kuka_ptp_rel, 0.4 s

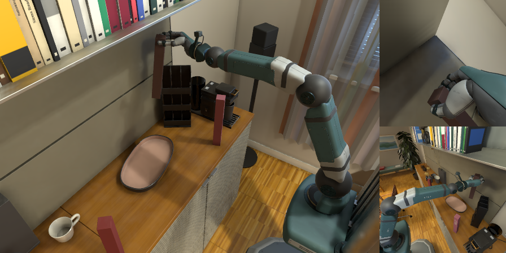R joints 6 22 75 -7 90, 810 -38 1382, 85 52 -1, 52 -85 0, 35, tips 15 19 125, 21 69 125, 4 69 125. Torso joints 591. Camera 144 767 1852, 41 -62 -66, -83 -55 0

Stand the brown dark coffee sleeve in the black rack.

PTP_REL {A1 1.26, A2 3.24, A3 -10.38, A4 13.34, A5 -4.61}
GRIP(20.4)
